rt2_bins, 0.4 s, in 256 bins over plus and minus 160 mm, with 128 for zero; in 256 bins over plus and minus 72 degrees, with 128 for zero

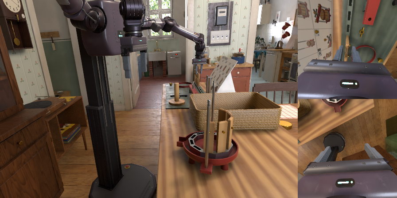R 392 -348 338, 0 0 -100, 0 -100 0, 110. L 437 663 149, -1 -1 -100, -94 -34 1, 28. Base. Camera 715 -931 447, -41 86 -31, 91 42 -6

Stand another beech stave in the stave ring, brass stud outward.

0 128 128 128 128 128 128 0 128 128 113 128 128 128 190 128 128 128
